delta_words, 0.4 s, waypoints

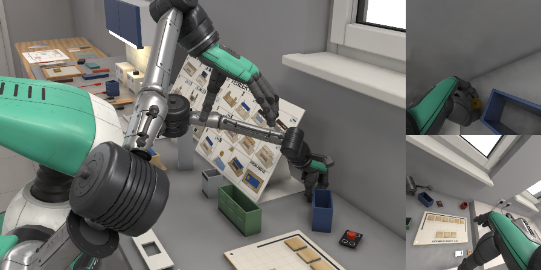R 56 280 763, 0 100 0, 100 0 -7, 96, tips 15 -12 123, 21 106 124, 4 106 125, -13 107 122, -28 104 102. L 313 674 1157, -1 100 0, -74 -1 -67, 23, tips 15 -28 125, 24 -65 126, 7 -65 126, -10 -40 66, -21 -40 59. Base. Camera 685, -1 38 92, 100 1 0

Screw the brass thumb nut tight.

R right 0 L up 7 close 20t504464484i497519493m499517492r500500496l501500497 B500500500
